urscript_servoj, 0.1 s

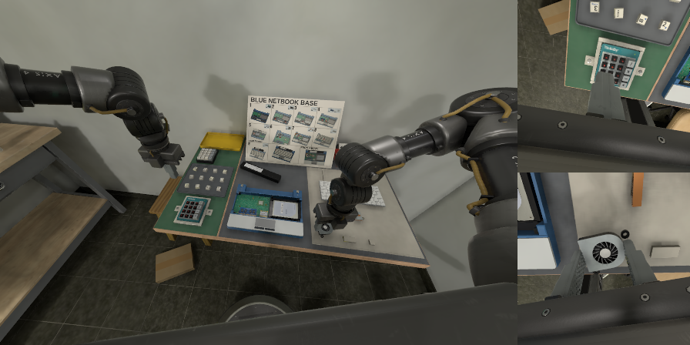R joints 97 39 -120 136 -67 -14 5, 359 -264 48, 0 1 -100, -4 -100 -1, 49. L joints 115 26 -124 98 -64 19 -34, 549 236 167, 0 0 -100, -25 -97 0, 0. Torso joints 764. Base. Camera 128 -10 609, 67 -7 -74, -11 -99 0
servoj([1.7003, 0.6867, -2.0972, 2.3796, -1.1764, -0.2445, 0.0865]) # right
rq_move(142) # right
servoj([2.0097, 0.4549, -2.1704, 1.7190, -1.1240, 0.3302, -0.6012]) # left
rq_move(255) # left
set_torso([0.764])
set_base([0.000, 0.000, 0.0000])

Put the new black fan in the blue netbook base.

servoj([1.7273, 0.5631, -2.0409, 2.3056, -1.1858, -0.1549, 0.1853]) # right
rq_move(165) # right
servoj([2.0079, 0.4546, -2.1716, 1.7147, -1.1229, 0.3311, -0.6048]) # left
rq_move(252) # left
set_base([0.000, 0.000, -0.0003])
